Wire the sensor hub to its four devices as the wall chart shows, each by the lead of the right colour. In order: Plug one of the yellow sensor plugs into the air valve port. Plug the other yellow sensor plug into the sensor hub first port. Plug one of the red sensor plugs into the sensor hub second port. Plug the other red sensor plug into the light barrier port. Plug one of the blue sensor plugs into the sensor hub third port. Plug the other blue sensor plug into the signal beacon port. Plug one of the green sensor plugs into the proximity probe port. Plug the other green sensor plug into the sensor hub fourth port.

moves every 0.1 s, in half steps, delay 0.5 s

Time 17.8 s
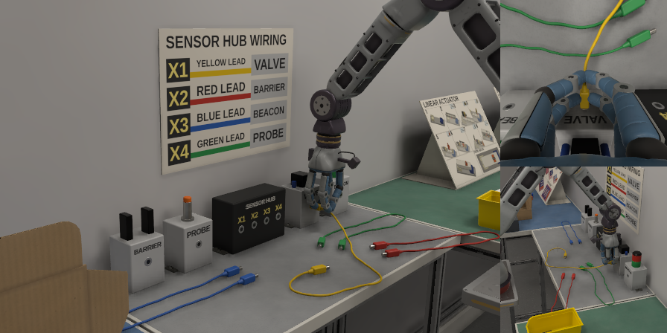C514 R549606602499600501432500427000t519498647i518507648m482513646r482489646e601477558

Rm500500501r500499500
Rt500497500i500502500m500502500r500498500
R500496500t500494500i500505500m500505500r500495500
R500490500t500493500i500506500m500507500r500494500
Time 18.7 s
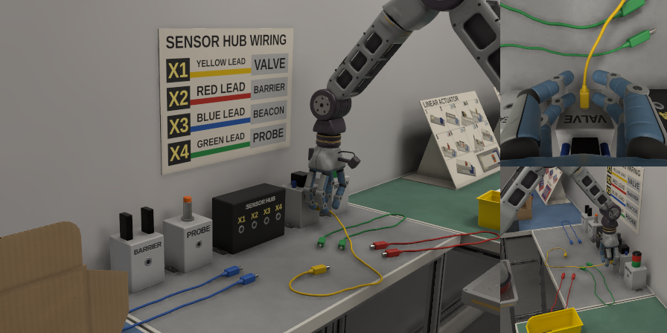C514 R549606602499600501432500426027t519478646i518521646m482521646r482479647e601477558

R481480426498554499500
R478488415498562501500
R478492407498568501500
R475498405498572499500
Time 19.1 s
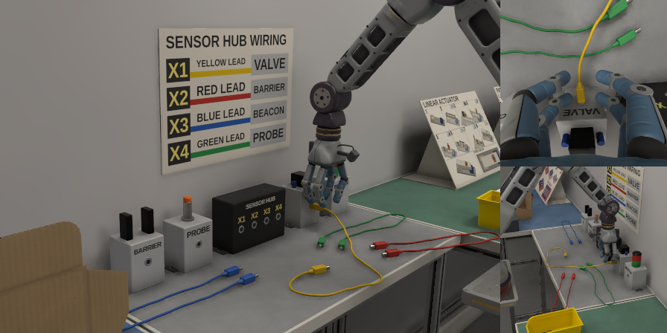C514 R548601599499600501426500433034t519475646i518525646m482525647r482475647e602475555

R474500408498572499500
R475500410498572501500
R476500409498574501500
R475502411498574501500
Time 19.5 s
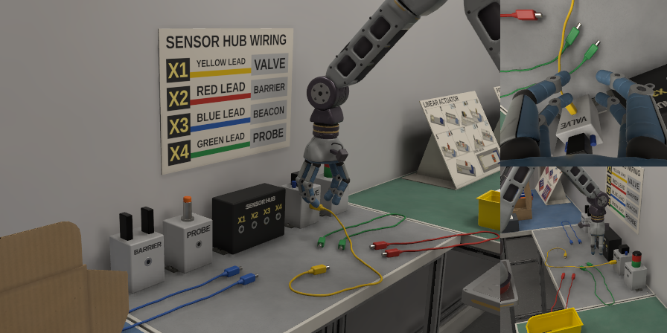C514 R545597583499600501406500467034t519475646i518525646m482525647r482475647e603471546

R475504411498572501500
R478514415498570501500
R479524419498568501500
R480538431498560501500
